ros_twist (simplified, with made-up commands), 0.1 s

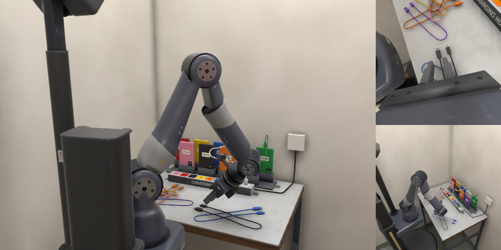R 306 -152 61, 24 62 -74, 93 -36 0, 24. Base. Camera -803 -391 590, 94 27 -22, 27 -96 -1

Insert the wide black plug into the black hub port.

twist: {linear: {x: 0.022, y: 0.056, z: -0.066}, angular: {x: 0.00, y: 0.00, z: 0.00}}
gripper: {position: 0.024}
cmd_vel: {linear: {x: 0.000, y: 0.000}, angular: {z: 0.00}}
